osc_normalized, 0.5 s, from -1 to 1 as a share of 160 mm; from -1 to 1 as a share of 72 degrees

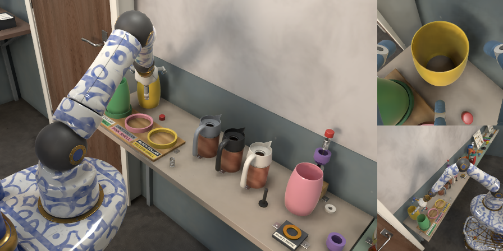R 678 313 135, 57 47 -67, 28 -88 -38, 125, tips 0 -71 146, 60 35 146, -61 35 147. Base. Camera -305 -615 853, 67 48 -57, 61 -79 5

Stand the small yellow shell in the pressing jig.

[0.043, 0.041, -0.272, 0.000, 0.000, 0.000, -0.60, 0.000, 0.003, -0.001, -0.001, 0.003, -0.002, 0.005, -0.003, -0.003, 0.000, 0.000, 0.000]
